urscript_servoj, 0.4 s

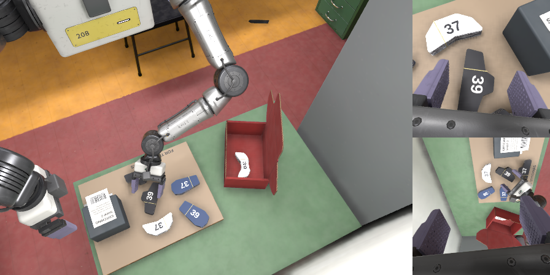R joints 97 44 -83 92 96 -98 136, 569 -241 501, 5 6 -100, -100 -6 -6, 94. L joints 50 15 -100 92 -1 -49 -105, 465 -80 96, 60 -46 -66, -60 -80 0, 79. Torso joints 544. Base. Camera 840 -42 1108, -41 21 -89, 44 90 0
servoj([1.6941, 0.7643, -1.4407, 1.6072, 1.6695, -1.7030, 2.3676]) # right
rq_move(0) # right
servoj([0.8735, 0.2673, -1.7515, 1.6084, -0.0087, -0.8547, -1.8330]) # left
rq_move(40) # left
set_torso([0.544])
set_base([0.000, 0.000, 0.0000])

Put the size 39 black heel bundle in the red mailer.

servoj([0.8607, 0.2468, -1.7518, 1.5571, -0.0209, -0.8258, -1.8273]) # left
